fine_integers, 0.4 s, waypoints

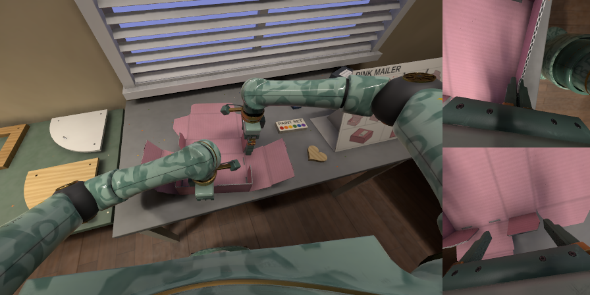R 510 -142 70, 1 0 -100, 100 -7 1, 110. L 339 16 42, 2 -2 -100, -100 6 -2, 3. Base. Head -6 56. Camera 151 -7 563, 56 -6 -83, -11 -99 0
50987,-14221,6963,22971,21338,49,11000,33875,1610,4170,-21470,22913,-375,261,0,0,0,-1064,9782

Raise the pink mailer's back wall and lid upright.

50145,-14255,4409,22976,21345,28,11000,33714,1645,3357,-21397,22968,-45,0,1,-15,-3,-1057,9780
